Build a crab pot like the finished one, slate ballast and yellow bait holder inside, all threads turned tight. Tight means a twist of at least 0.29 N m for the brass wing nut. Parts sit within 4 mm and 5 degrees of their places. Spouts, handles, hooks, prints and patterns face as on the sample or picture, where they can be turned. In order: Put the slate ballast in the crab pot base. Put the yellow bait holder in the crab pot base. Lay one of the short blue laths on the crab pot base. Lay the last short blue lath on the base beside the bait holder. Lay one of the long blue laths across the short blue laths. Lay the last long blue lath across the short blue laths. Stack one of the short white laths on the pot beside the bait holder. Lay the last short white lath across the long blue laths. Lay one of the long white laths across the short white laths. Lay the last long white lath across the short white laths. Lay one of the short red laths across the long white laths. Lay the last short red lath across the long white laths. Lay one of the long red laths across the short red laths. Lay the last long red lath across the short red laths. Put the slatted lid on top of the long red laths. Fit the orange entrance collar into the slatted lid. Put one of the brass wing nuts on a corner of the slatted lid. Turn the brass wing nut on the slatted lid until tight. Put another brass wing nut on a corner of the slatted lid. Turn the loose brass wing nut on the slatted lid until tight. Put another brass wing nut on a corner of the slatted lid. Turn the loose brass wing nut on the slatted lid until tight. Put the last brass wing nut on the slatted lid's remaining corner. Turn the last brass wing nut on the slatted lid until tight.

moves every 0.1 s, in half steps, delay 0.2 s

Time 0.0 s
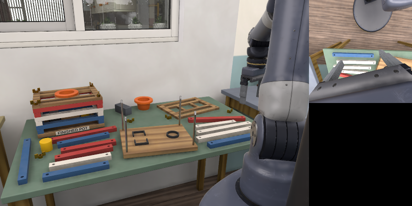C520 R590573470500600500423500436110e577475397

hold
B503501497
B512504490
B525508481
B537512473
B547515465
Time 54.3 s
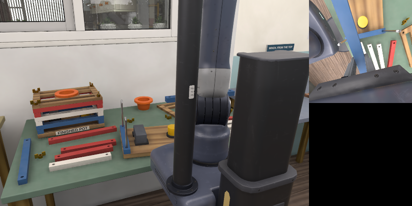C520 R544579495501600500472500596027e542474427

R385492430499506502500
R395496426498506504500
R403510428498506504500
R417526438499504502500
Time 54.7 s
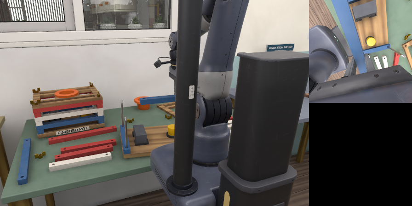C520 R522577484501600500476500597027e548475417

R447536463499502502500
R475538482
R493524496
hold
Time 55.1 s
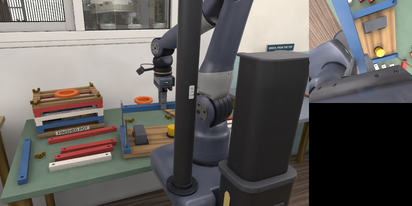C520 R505582471501600500478500598027e553475421

hold
hold
R500504500
R502508501
R502510501
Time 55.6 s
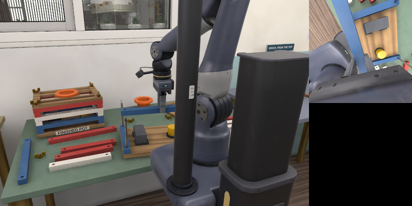C520 R505584471500600499479501598027e551475423

R502510501500502500500
R500510500
R500510500
R502510501
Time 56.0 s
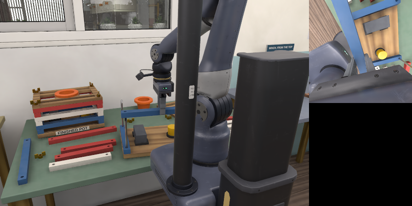C520 R505587471500600499479501598027e550474424

R502510501
R502510501
R500510500
R500510500
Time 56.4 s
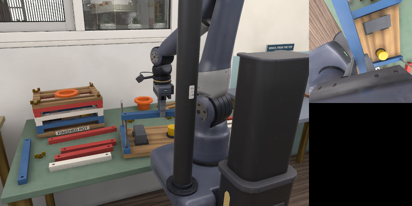C520 R505589471500600499479501598027e548474426

hold
R502502501
hold
hold
